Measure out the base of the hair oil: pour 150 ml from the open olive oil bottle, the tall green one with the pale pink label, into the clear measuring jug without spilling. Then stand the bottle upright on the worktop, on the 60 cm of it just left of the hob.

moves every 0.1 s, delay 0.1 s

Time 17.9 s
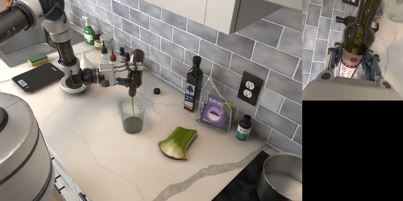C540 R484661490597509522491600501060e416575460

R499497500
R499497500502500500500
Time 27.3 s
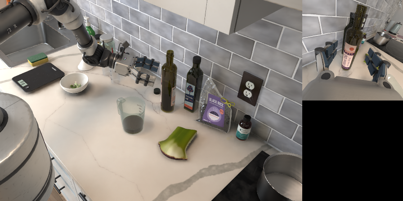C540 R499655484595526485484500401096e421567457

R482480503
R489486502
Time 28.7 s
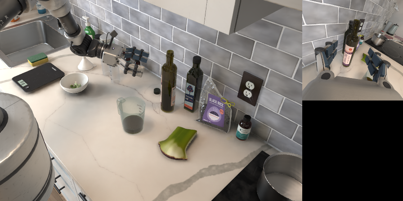C540 R490646486595526484484500401096e414558457

hold
hold
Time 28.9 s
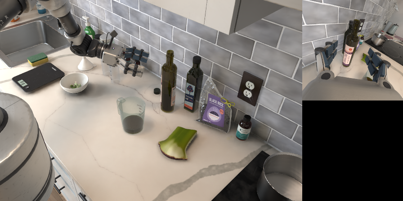C540 R490646486595526484484500401096e414558457

hold
hold
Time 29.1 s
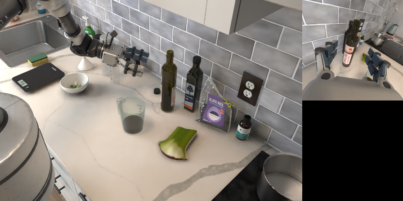C540 R490646486595526484484500401096e414558457

hold
hold
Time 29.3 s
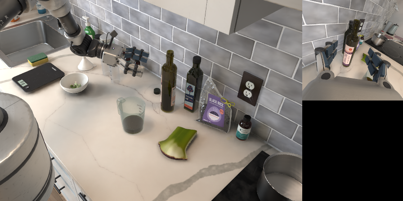C540 R490646486595526484484500401096e414558457

done
